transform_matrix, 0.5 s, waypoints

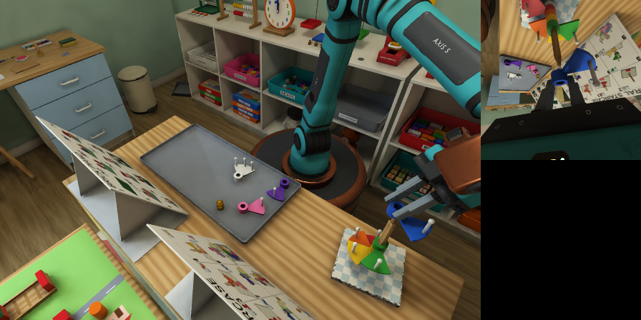R 696 -7 239, 2 -65 -76, 100 4 0, 26. Camera 1015 -282 688, -72 -3 -69, 1 100 -6
matrix: -0.028 0.999 0.023 0.696 0.756 0.036 -0.653 -0.007 -0.654 -0.001 -0.757 0.239; gripper: 0.026

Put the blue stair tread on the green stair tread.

matrix: -0.026 1.000 0.018 0.699 0.759 0.031 -0.650 -0.003 -0.650 -0.003 -0.760 0.197; gripper: 0.000
